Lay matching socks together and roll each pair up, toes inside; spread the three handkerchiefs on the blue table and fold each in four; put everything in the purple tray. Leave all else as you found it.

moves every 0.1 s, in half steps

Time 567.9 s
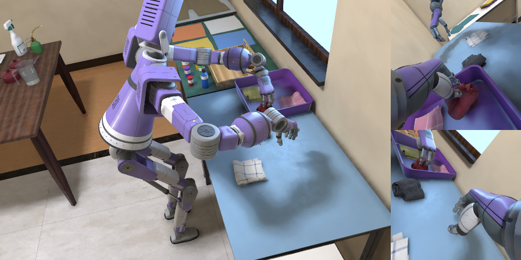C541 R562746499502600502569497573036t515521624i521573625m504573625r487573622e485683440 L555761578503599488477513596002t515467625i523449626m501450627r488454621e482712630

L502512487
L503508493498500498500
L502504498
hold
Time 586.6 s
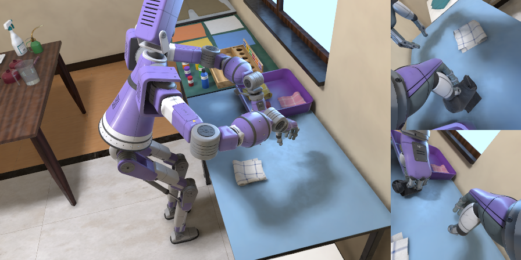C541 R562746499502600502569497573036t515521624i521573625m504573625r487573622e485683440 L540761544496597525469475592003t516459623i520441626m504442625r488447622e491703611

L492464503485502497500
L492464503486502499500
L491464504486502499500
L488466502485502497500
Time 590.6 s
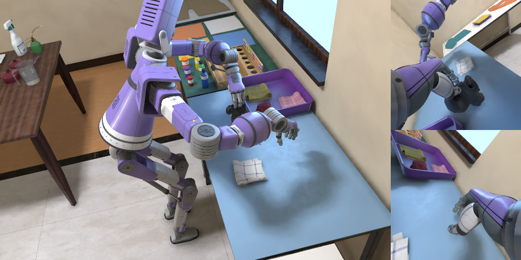C541 R562746499502600502569497573036t515521624i521573625m504573625r487573622e485683440 L517737556503599487479514597002t517459623i522440626m504442625r488449622e474706647

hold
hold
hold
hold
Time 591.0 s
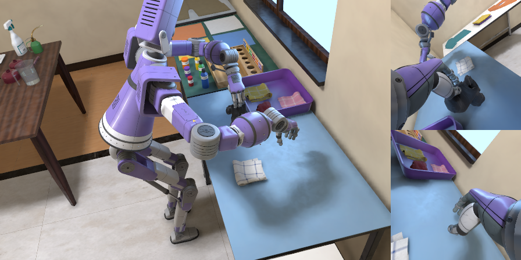C541 R562746499502600502569497573036t515521624i521573625m504573625r487573622e485683440 L517737556503599487479514597002t517459623i522440626m504442625r488449622e474706647

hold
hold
L500504498
L500510498
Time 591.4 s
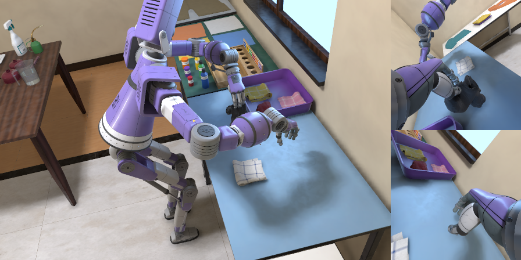C541 R562746499502600502569497573036t515521624i521573625m504573625r487573622e485683440 L517738556503599487479513597002t517459623i522440626m504442625r488449622e474706647

L499516496
L501522494500502498500
L502524489
L504522487500500500500
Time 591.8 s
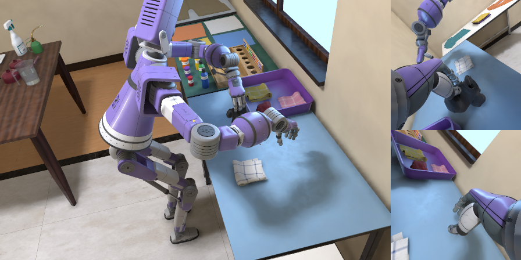C541 R562746499502600502569497573036t515521624i521573625m504573625r487573622e485683440 L518742554503599487480514597002t517459623i522440626m504442625r488449622e474708646

L503520483
L504520479502500500500
L506520479502500500500
L506518477
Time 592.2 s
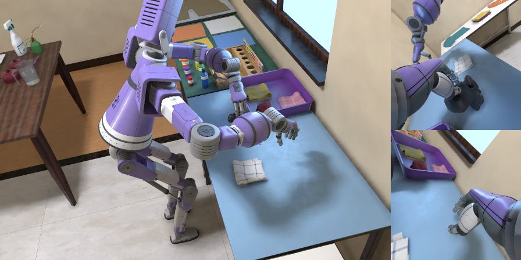C541 R562746499502600502569497573036t515521624i521573625m504573625r487573622e485683440 L519746550503599488480513597002t517459623i522440626m504442625r488449622e476711642

L504518479
L504518479502500500500
L504518479
L506518479e511502482
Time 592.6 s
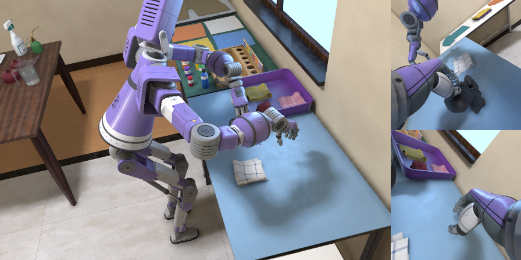C541 R562746499502600502569497573036t515521624i521573625m504573625r487573622e485683440 L520750546503599489480512597002t517459623i522440626m504442625r488449622e477712638

L504520479
L504520479
L504518479502500500500
L507518481
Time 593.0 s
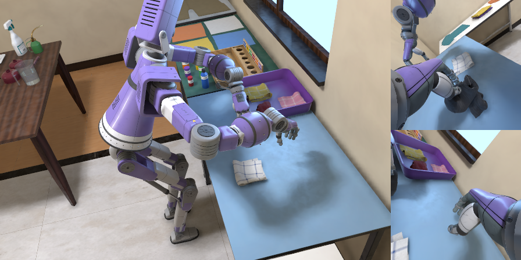C541 R562746499502600502569497573036t515521624i521573625m504573625r487573622e485683440 L521754541503599490480511597002t517459623i522440626m504442625r488449622e479713634

L506518479
L504520479
L504518479498500500500
L505518481
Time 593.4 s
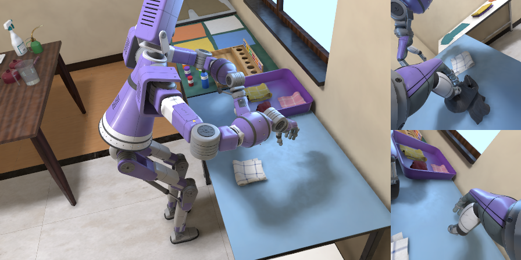C541 R562746499502600502569497573036t515521624i521573625m504573625r487573622e485683440 L522758537502599489480511597002t517459623i522440626m504442625r488449622e480715630

L504518479498500498500
L504520479498500498500
L504520479496500499500
L505516481
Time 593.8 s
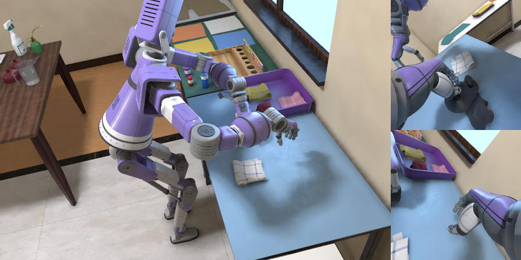C541 R562746499502600502569497573036t515521624i521573625m504573625r487573622e485683440 L523761533503599487480513597002t517459623i522440626m504442625r488449622e480718626

L504512487498500500500
L503508491
hold
hold
